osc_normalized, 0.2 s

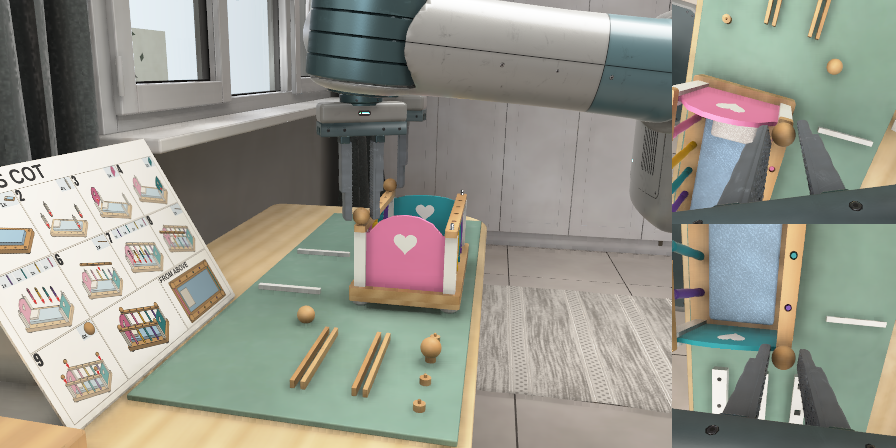R 541 -189 162, 0 0 -100, 100 -4 0, 31. L 540 82 161, -1 0 -100, 91 41 -1, 31. Base. Camera 343 985 374, 25 -94 -24, -97 -25 0

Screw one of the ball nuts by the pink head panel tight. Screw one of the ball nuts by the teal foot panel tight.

[0.000, -0.004, 0.002, 0.001, 0.000, 0.639, 0.43, 0.005, 0.002, 0.016, 0.001, 0.000, 0.652, 0.43, 0.000, 0.000, 0.000]
